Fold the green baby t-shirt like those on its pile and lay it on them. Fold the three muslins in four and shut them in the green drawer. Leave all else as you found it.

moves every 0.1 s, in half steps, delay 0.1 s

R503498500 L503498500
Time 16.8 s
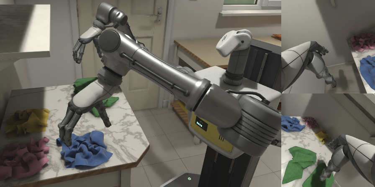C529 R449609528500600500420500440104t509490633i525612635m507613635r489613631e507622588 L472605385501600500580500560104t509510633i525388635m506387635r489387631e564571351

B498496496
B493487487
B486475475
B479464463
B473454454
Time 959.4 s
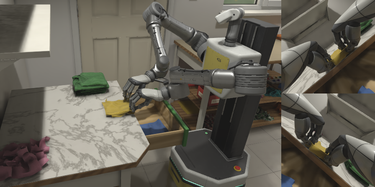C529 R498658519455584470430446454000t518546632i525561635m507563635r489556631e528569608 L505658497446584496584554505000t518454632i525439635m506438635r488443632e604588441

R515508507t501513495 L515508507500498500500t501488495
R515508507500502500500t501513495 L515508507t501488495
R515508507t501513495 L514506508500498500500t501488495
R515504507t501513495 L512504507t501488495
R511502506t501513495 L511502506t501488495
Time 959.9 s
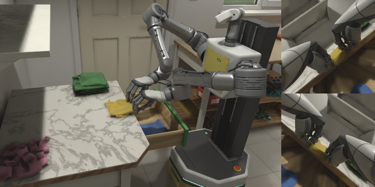C529 R502660520454584471429445455000t518546632i525561635m507563635r489556631e528570606 L509660499446584496584554507000t518454632i525439635m506438635r488443632e604590440

R506500505t501513495 L509500504t501488495
R505500504t501513495 Lt501488495
Rt501513495 Lt501488495
Rt501513495 Lt501488495
Rt501513495 Lt501488495
Rt501513495 Lt501488495
Rt501513495 Lt501488495
Rt501513495 Lt501488495
R502498501t501512495i498490496 Lt500491497i498508497m500504499
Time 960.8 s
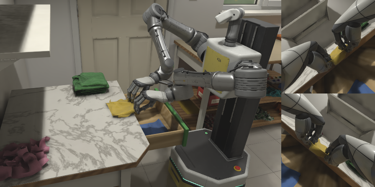C529 R503661521454584471429446455000t518546632i525561635m507563635r489556631e528570606 L510661499446584496584554507000t518454632i525439635m506438635r488443632e604590440

Rt500505499i498494498m499496499r500503500 L502498504t500493498i498507498m500503499
Rt499494501i499501499m500500499r500507500 Lt500494498i499506498
R503498502t498491502i500503500m500502500r500508500 L502498504t499500500i500503499m500501499r500497500
R504498501t498490502i500504500m500503500r500507500 L502498504t498508502i500498500m500498500r500493500
Rt499492501i500506501m500505501r500506500 Lt498511502i500494500m500495500r500492499
R503498502t499496500i500503500m500503500r500503500 L502498504i500495501m500497501r500494500
Rt499496500i500505500m500505500r500505500 Lt499508500i500494500m500495500r500494500
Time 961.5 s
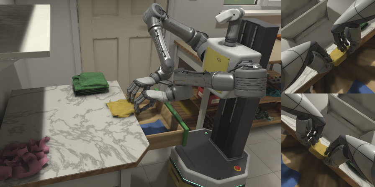C529 R503661520454584471429446455014t516535635i525565635m506565635r489566631e528570605 L510661499446584496584554507008t517461634i525437635m506436635r488437631e604590440

Rt500499500i500501500m500501500r500502500 Lt500502500i500498500m500498500r500497500
R503498502t499496500i500504500m500504500r500504500 L503498502t499504500i500496500m500495500r500495500
R502500504t500498500i500502500m500502500r500502500 L503500502t500501500i500498500m500498500r500498500
R502502504t499495500i500505500m500505500r500505500 L503502502t499505500i500495500m500495500r500495500
R502502504t500498500i500502500m500502500r500501500 L503502502t500502500i500498500m500498500r500498500
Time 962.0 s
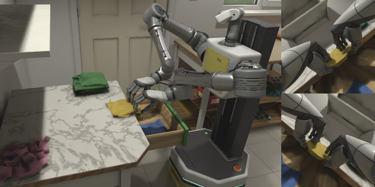C529 R504661521454584471429445455024t515531634i525571635m507571635r489571631e528570605 L511661500446584496584554507022t515468634i525430635m506430635r488430631e604590440

R502502504t499496500i500504500m500504500r500504500 L503502502t499505500i500495500m500495500r500495500
R502502504t500498500i500501500m500502500r500501500 L502502501t500502500i500498500m500498500r500498500
R502504504t499495500i500505500m500505500r500505500 L502504501t499505500i500495500m500495500r500495500
R500504503t500498500i500502500m500502500r500502500 L502504501t500502500i500498500m500498500r500498500
R499504502t499496500i500505500m500504500r500505500 L500504500t499505500i500496500m500496500r500496500
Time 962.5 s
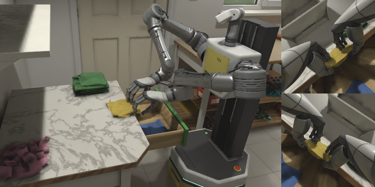C529 R504662521454584471429446455034t514526634i525576635m507576635r489576631e527571605 L511662500446584496584554507034t515474634i525424635m506424635r488424631e604591440

R496502502t500499500i500501500m500501500r500501500 L497502500t500502500i500498500m500498500r500498500
R496502502t499495500i500504500m500504500r500504500 L494502501t499505500i500495500m500495500r500495500
R494502501t500498500i500501500m500501500r500501500 L494502501t500502500i500498500m500498500r500498500
R493504500t499495500i500505500m500505500r500505500 L494504501t499505500i500496500m500495500r500496500
R493504500t500499500i500501500m500501500r500501500 L493504500t500502500i500499500m500498500r500499500
